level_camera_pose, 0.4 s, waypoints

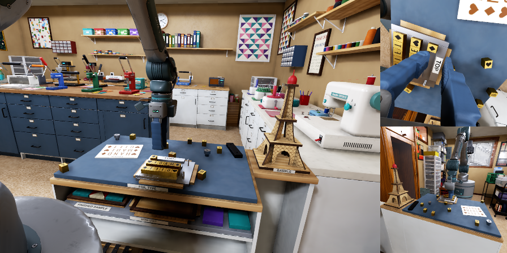R -91 259 623, 0 100 -5, 14 5 99, 30. Base. Camera 340, 1 30 96, 100 -3 0
R477565406500600495514505599030 B500500500

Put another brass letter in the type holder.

R498565441500600499503501600030
